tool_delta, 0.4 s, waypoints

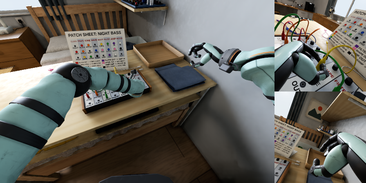R 216 222 383, -54 73 42, -9 -55 83, 13, tips 14 22 91, 14 57 91, 5 37 62. L -124 435 492, -14 47 87, 99 0 16, 1, tips 16 -30 90, 15 -47 91, 5 -38 53. Base. Head -3 38. Camera 1319, 0 74 67, 100 -1 0

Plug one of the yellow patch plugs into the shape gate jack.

R500500499500500500501t500500499i500500500m500500500 L503500507500500500499t501489495i503512493m500500499 B500500500 E500500
